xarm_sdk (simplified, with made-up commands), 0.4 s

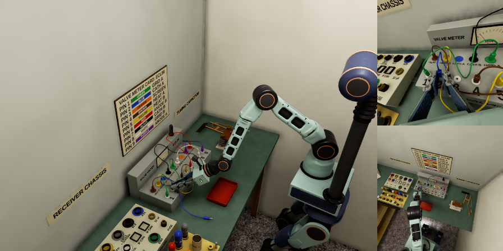R 584 376 105, 71 41 -57, 50 -87 0, 11. Base. Camera -104 1265 1226, 47 -68 -56, -83 -56 0
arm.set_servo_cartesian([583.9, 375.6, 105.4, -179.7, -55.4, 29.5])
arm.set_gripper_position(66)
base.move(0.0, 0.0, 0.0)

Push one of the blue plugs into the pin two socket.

arm.set_servo_cartesian([583.7, 375.5, 85.2, -179.7, -54.7, 29.5])
arm.set_gripper_position(0)
base.move(0.0, 0.1, 0.0)
